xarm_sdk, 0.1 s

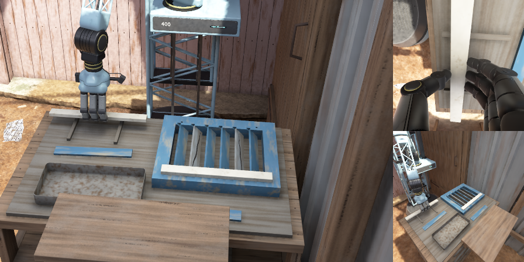R 568 -260 806, -1 1 -100, 100 -2 -1, 28, tips 0 -27 175, 30 24 177, 0 24 177, -30 24 177. Camera 2098 98 1866, -81 -1 -59, -4 100 4
arm.set_servo_cartesian([568.1, -260.5, 806.5, -179.7, -0.4, 88.7])
arm.set_gripper_position(156)
arm.move_thumb(0.0, -27.1, 174.8)
arm.move_index(30.3, 24.1, 177.3)
arm.move_middle(0.0, 24.1, 177.2)
arm.move_ring(-30.3, 24.0, 177.1)

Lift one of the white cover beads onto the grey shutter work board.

arm.set_servo_cartesian([568.2, -260.7, 793.3, -180.0, -0.1, 88.7])
arm.set_gripper_position(73)
arm.move_thumb(0.0, 0.6, 162.9)
arm.move_index(30.3, 8.1, 172.1)
arm.move_middle(0.0, 8.0, 172.0)
arm.move_ring(-30.3, 8.9, 171.9)
